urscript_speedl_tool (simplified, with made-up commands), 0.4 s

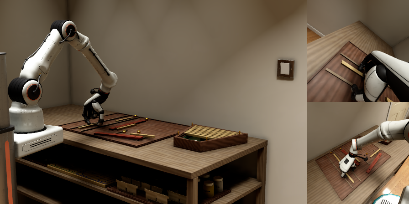R -343 569 2440, 5 100 -5, -75 7 66, 36, tips 21 27 165, 22 106 166, 9 62 105, -14 56 93, -30 55 85. Base. Camera 1414, 0 18 98, 100 0 0

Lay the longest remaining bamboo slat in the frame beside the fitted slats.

speedl(in_tool([0.000, 0.001, -0.012, 0.00, 0.00, -0.02]), a=5)
rq_move(221)
set_thumb([0.006, 0.032, -0.026])
set_index([0.005, -0.033, -0.026])
set_middle([0.000, 0.000, 0.000])
set_ring([0.000, 0.000, 0.000])
set_little([0.000, 0.000, 0.000])
set_base([0.000, 0.000, 0.000])
